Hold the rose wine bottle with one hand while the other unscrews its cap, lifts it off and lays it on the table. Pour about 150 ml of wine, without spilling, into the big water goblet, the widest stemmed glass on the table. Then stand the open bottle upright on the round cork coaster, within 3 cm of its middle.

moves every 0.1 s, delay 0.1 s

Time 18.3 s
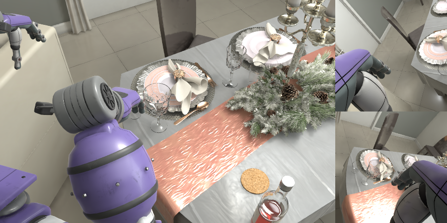C550 R472634349500600500528500596096t515488623i521606624m504606625r487607622e487636274 L403639419500600500472500404096t515512623i521394624m504394625r487393622e322607399

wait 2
Li501500500r500511501
Li502500500m501500500r500542494
Li502500500m502500500r502563467
Lr503549448
Lr502521457
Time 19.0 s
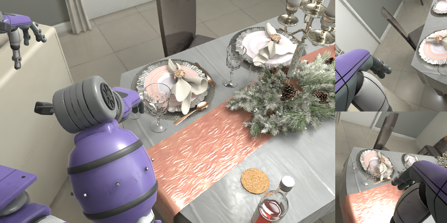C550 R472634349500600500528500596096t515488623i521606624m504606625r487607622e487636274 L403639419500600500472500404096t515512623i523395624m505394625r488440612e322607399

Lr501502478
hold
Lr500499497
R500503500 L500503500e502508504
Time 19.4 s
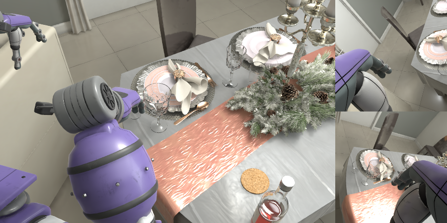C550 R472634349500600500528500596096t515488623i521606624m504606625r487607622e487636274 L403639419500600500472500404096t515512623i523394624m506394625r490460568e322607399

R500509501e503512506 L500510501e505524512
R500517502499500500500e505522510 L500519502499500500500e508539517
R501523502e505528511 L501525502e510545517
R501529500e503532506 L500529500e511548517
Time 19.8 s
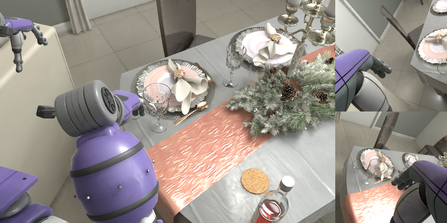C550 R472637349500600500528500596096t515488623i521606624m504606625r487607622e488640276 L404643419500600500472500404096t515512623i523394624m506394625r490459566e324616403

R500526499e501528501 L500525499e510542513
R500524499e500525500 L500524499e509538511
R500522500e499522499 L500522500e508534508
R500521500e499521498 L500521500e508533508
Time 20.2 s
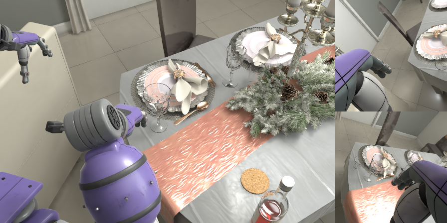C550 R472648349500600499528501596096t515488623i521606624m504606625r487607622e489652278 L404654419500600499472499404096t515512623i523394624m506394625r490459566e327634409

R500520499e499519498 L500519500e508531507
R500517499e498517498 L500516499e508526506
R500518499e498517497 L500518499e508527505
R500517499e499518499 L500517499e506524504
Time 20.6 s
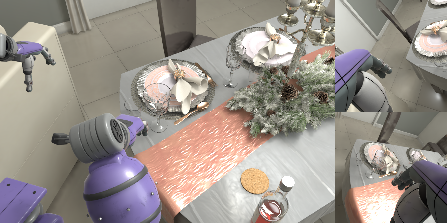C550 R472657349500600499528501596096t515488623i521606624m504606625r487607622e488660277 L404661419500600499472499404096t515512623i523394624m506394625r490459566e330646412

R500511499501500500500e500516502 L500511499501500500500e504515502
hold
hold
L500499500
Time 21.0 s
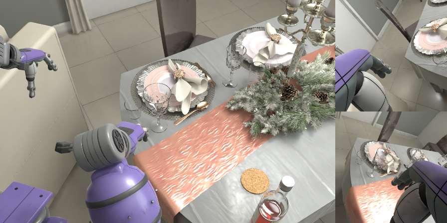C550 R472661349500600500528500596096t515488623i521606624m504606625r487607622e488666277 L403666418500600500472500404096t515512623i523394624m506394625r490459566e332653413

hold
hold
R492502504497499509500e498493498
R483504508494498518500e500491503
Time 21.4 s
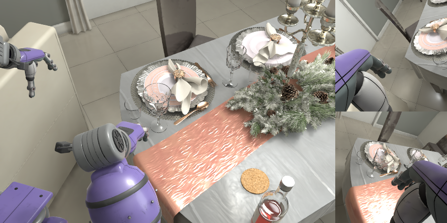C550 R472661349499600500528500596096t515488623i521606624m504606625r487607622e488665277 L403666418500600500472500404096t515512623i523394624m506394625r490459566e332653413

R475504512490497529500e506495515
R469503513487497537500e511503524
R469501512483497541500e511505525
R471497509481496542500e508503520
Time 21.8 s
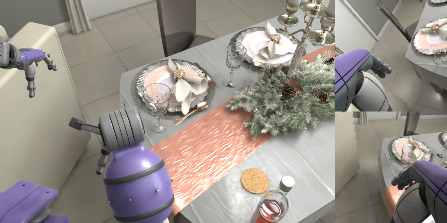C550 R460662353458589485518525595096t515488623i521606624m504606625r487607622e490663282 L403666419500600500472500404096t515512623i523394624m506394625r490459566e332653413

R476492505480495541500
R481489503479495539500
R488487501478493538500
R494485499477492538500
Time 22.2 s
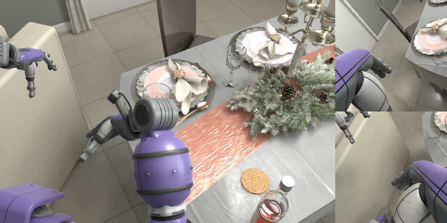C550 R450658354423551463493551585096t515488623i521606624m504606625r487607622e493664289 L403666418500600500472500404096t515512623i523394624m506394625r490459566e332653413

R501483497477490538500
R507484495477488537500
R515486493477486536500
R522488490477485535500
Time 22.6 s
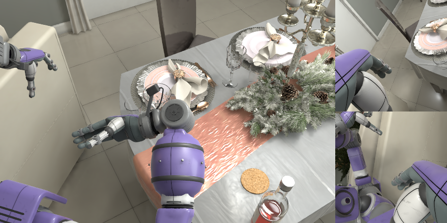C550 R450648352420484443446560559096t515488623i521606624m504606625r487607622e494666294 L403666419500600500472500404096t515512623i523394624m506394625r490459566e332653413

R529493488478482535500e504530506
R535498486478480534500e502548506
R541505485479477533500e497569506
R544512482480475531500e488581503
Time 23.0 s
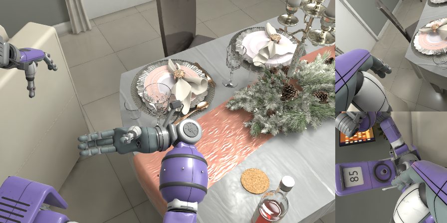C550 R462644347451437440413541528096t515488623i521606624m504606625r487607622e496679297 L403666418500600500472500404096t515512623i523394624m506394625r490459566e332653413

R546520481481472529500e478582499
R546527481481470528500e470575493
R544532483483468525500e464567490
R543536483484465524500e457561486
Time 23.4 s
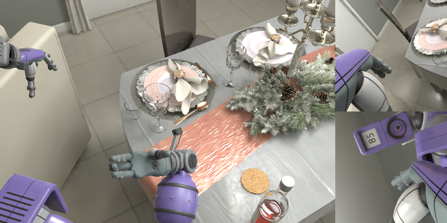C550 R485651339511411456402497480096t515488623i521606624m504606625r487607622e488711296 L404666419500600500472500404096t515512623i523394624m506394625r490459566e332653413

R541539484486463522500e452555484
R538539486488462521500e451544480
R537539488491461521500e461525472
R537537489493461521500
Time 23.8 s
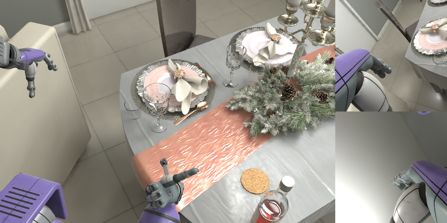C550 R504668334554417491431462439096t515488623i521606624m504606625r487607622e469733289 L403666419500600500472500404096t515512623i523394624m506394625r490459566e332653413

R537535491495461520500
R538535493496460522500
R538533494498462524500
R539532495500463526500e490476462
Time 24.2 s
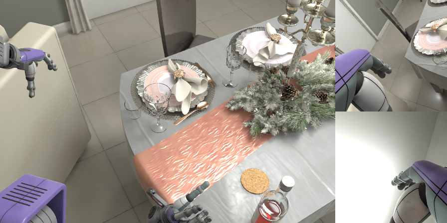C550 R520684331571437532487444418096t515488623i521606624m504606625r487607622e460732273 L403666418500600500472500404096t515512623i523394624m506394625r490459566e332653413

R541532495502465529500e493472465
R542531496504468532500e495470468
R543531494504474536500e496470473
R543530493504479538500e499469477
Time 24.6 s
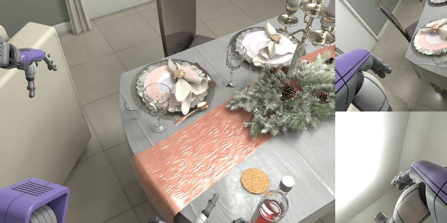C550 R537698329569464563547456424096t515488623i521606624m504606625r487607622e456722259 L403666418500600500472500404096t515512623i523394624m506394625r490459566e332653413

R536527492504487536500e503470483
R529522492504493532500e508470488
R521516494502498524500e512469491
R514512495501500517500e512474495
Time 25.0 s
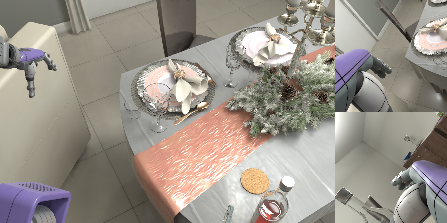C550 R551710325568492573572491432096t515488623i521606624m504606625r487607622e456710251 L403666418500600500472500404096t515512623i523394624m506394625r490459566e332653413

R508507497500501510500
hold
hold
hold
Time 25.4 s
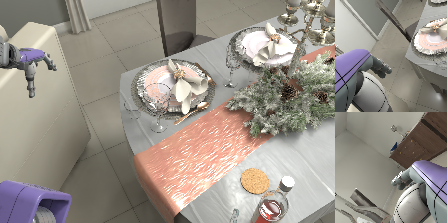C550 R554713324569500572572500431096t515488623i521606624m504606625r487607622e459703249 L403666418500600500472500404096t515512623i523394624m506394625r490459566e332653413

hold
R505505505
R510511510
R517518516
R522523519
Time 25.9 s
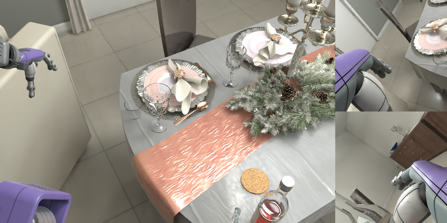C550 R556715326569500572572500431096t515488623i521606624m504606625r487607622e462704251 L403666418500600500472500404096t515512623i523394624m506394625r490459566e332653413

R524522522
R523517521
R521512521
R520508521
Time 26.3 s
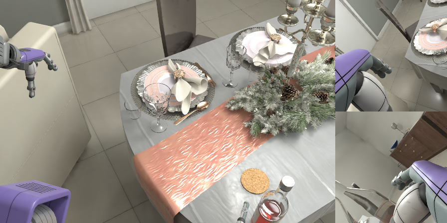C550 R565723334569500573573500431096t515488623i521606624m504606625r487607622e470708261 L404666418500600500472500404096t515512623i523394624m506394625r490459566e332653413

R517504519
R515502516t500502501i500498501m500497500r500497500
R511502511t500505501i500495501m500495500r500495500
R508502508t500504501m500495500r500495500e508496509
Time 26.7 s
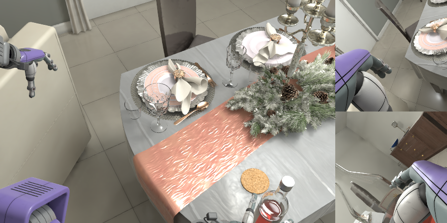C550 R572725342569500572572500431096t515488623i521605624m504606625r488606622e477709270 L403666419500600500472500404096t515512623i523394624m506394625r490459566e332653413

Rt500505500i500496500m500495500r500496500e505495504
Rt500510502i500495501m500498500r500497500
Rt500502500i500499500m500498500
R500500500t500502500i500498500m500497500r500498500
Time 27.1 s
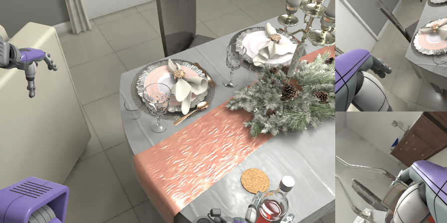C550 R574726344569500572572500431087t515496625i521598626m504600625r488600622e480708272 L403666419500600500472500404096t515512623i523394624m506394625r490459566e332653413

Rt500501499i500497499m500495500r500495500
Rt500503500i500496500m500495500r500495500
Rt500504500i500495500m500495500r500495500
Rt500505500i500494500m500495500r500495500
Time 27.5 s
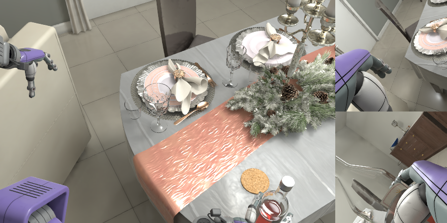C550 R574726344569500572572500431080t515499624i521594625m504595625r488595622e480708272 L403666419500600500472500404096t515512623i523394624m506394625r490459566e332653413

Rm500495500r500495500
Rt500504500i500495500m500495500r500495500
Rt500504500i500494500m500495500r500495500
Rt500499500m500495500r500495500
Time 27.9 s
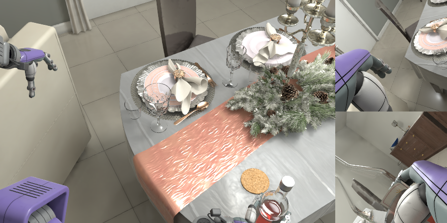C550 R574726344569500572572500431069t515504625i521588625m504588625r488589622e480708272 L403666418500600500472500404096t515512623i523394624m506394625r490459566e332653413

Ri500499500m500495500r500495500
Rm500495500r499500500
Rt500501500i500499500m499500500r499500500
Rt500518500i500490500m500497500r500498500
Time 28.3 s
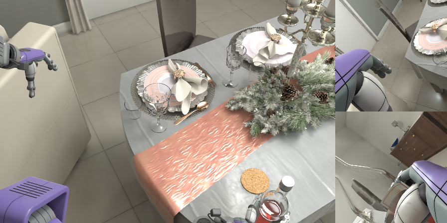C550 R575726344569500572572500431066t515503624i521585625m504583625r487585622e480707272 L404666418500600500472500404096t515512623i523394624m506394625r490459566e332653413

Rt502536495i500481498m500492498r501495500
Rt503546490i499475496m501487497r501493499
Rt503543490m500487497r500493499
Ri499475496m500486497r500492499
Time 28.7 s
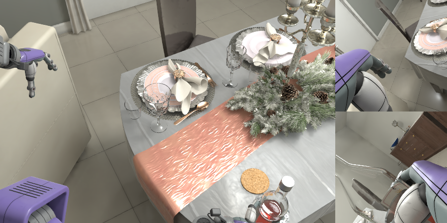C550 R574726344569500572572500431059t516508624i521583625m504583625r488585622e480708272 L403666419500600500472500404096t515512623i523394624m506394625r490459566e332653413

Rt502541491
hold
R499500500 Lt500497501i500506501m500503500
R495496502500498500500 L501501501498501499500t500492501i500511501m500508500
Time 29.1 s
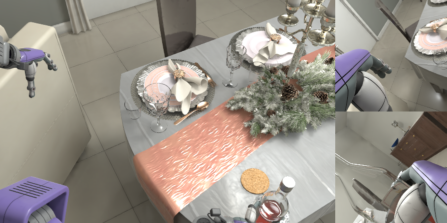C550 R574726344569500572572499431059t516509624i520583625m504583625r487584621e480708272 L403666419500600500472500404096t515512623i523394624m506394625r490459566e332653413

R489491505501496500500 L503501501496503497500t500488501i500514500m500512500e493499500
R481486509501493500500 L504502502494504494500t500488500i501512500m500512500e488498500
R473481513501491500500 L505502502493505492500t500489500i501505500m500512500e485499500
R464481517500488500500 L506503503490507490500t500495500i500504500m500505500e482500500
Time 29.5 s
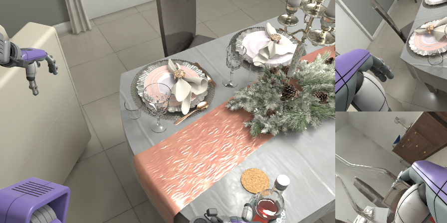C550 R570724346565500576576500435057t513510624i520582625m503582625r487584621e478707270 L405667419504600495469497405076t515500624i523410625m506406625r490459566e330653413

R457485521500485500500 L509504504488508488500t500495500m500505500e481504501
R453490522500483500500t507540491r501492500 L509504504487508487500t500491500i500504500m500502500r500500499e484511503
R451496522500483500500 L509505504487509487500t500498500i500501500r500501500
R449498523500482500500 L510505504487509487500
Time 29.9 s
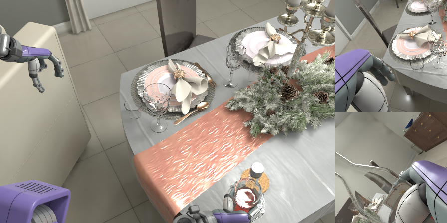C550 R554719354550500587587500450057t512510624i520582625m503582625r487584621e473706263 L409668419518596479458488410062t515491624i524415625m506414625r490459566e323655414

R449498524499482500500 L510505504488509487500
R450498523499482500500 L510505504488509488500
R449499524500482500500 L510505504487509488500r500499500
R450500523500483500500 L511506504487508488500
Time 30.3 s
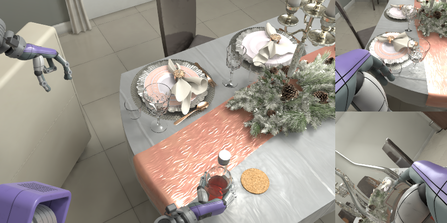C550 R532718364527500596596500473057t514510624i519582625m503582625r487584622e469706258 L414670420529586459444481420062t515492624i524415625m506414625r490460566e322664416

R451499523500483500500 L511506503488508487500
R452499523500483500500 L511506503488508487500
R451499523500483500500 L511506503487509488500
R450499524499482500500 L511506503487509488500
